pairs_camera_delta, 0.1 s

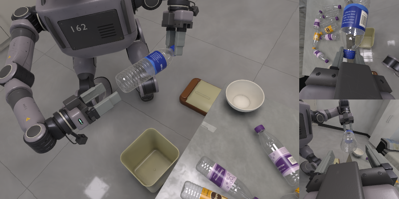R -120 -19 641, 75 -56 34, 56 28 -78, 94. L 80 -160 736, -6 95 30, -56 -29 78, 32. Camera 1346, -11 -52 -84

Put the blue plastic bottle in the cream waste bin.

R: rotation rx=+0.0 ry=+0.1 rz=+0.0 | L: position x=+0 y=-1 z=+0 rotation rx=+0.0 ry=+0.2 rz=+0.1 grip=-6
